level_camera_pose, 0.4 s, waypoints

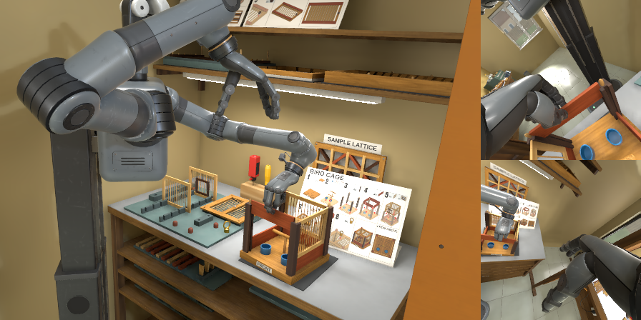R 21 147 875, 0 100 0, 98 0 21, 96, tips 17 -13 122, 29 106 123, 6 107 125, -18 107 121. L 137 524 1198, -7 100 -3, 72 7 69, 1, tips 17 -39 123, 24 -56 125, 6 -56 124, -13 -36 61. Camera 1588, 2 29 96, 100 -6 0
R505537469500600500598500521096t500500500i500500500m500500500r500500500 L534631549493600497572507569001t500500500i500500500m500500500r500500500

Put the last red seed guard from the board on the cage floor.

L534653549494600497572507569000t504471485i499518492m500514492
